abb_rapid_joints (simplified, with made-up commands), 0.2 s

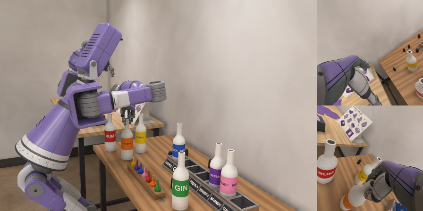R joints 127 5 -96 126 -124 83 -86, 353 135 229, 1 0 -100, 86 51 1, 21, tips 15 26 124, 24 62 126, 6 61 125, -10 41 63. L joints 9 81 82 107 93 -115 10, 313 475 467, 0 0 -100, -100 0 0, 96, tips 15 12 123, 23 -106 124, 6 -106 125, -10 -40 66. Torso joints 383. Base. Camera -201 -1440 703, 42 88 -22, 90 -43 2
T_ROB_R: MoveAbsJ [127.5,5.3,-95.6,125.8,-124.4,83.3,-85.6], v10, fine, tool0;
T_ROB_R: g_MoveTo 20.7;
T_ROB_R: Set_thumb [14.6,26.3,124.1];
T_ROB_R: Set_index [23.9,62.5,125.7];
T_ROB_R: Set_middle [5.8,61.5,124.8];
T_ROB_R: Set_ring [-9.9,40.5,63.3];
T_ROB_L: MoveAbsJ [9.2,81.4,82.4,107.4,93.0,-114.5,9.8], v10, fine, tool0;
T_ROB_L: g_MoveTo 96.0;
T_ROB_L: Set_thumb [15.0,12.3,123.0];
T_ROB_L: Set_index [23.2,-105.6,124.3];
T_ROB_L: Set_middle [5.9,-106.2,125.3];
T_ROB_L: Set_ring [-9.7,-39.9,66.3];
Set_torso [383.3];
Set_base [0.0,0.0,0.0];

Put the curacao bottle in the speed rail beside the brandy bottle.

T_ROB_R: MoveAbsJ [127.5,5.3,-95.5,125.8,-124.3,83.3,-85.7], v10, fine, tool0;
T_ROB_R: g_MoveTo 5.7;
T_ROB_R: Set_thumb [16.6,39.3,121.1];
T_ROB_R: Set_index [22.6,53.2,122.5];
T_ROB_R: Set_middle [5.5,57.4,122.9];
T_ROB_R: Set_ring [-9.9,40.5,60.3];
T_ROB_L: Set_thumb [15.0,12.0,123.1];
T_ROB_L: Set_index [23.3,-105.6,124.3];
T_ROB_L: Set_middle [6.0,-106.2,125.3];
T_ROB_L: Set_ring [-9.7,-39.9,66.2];
Set_base [0.0,0.1,0.0];
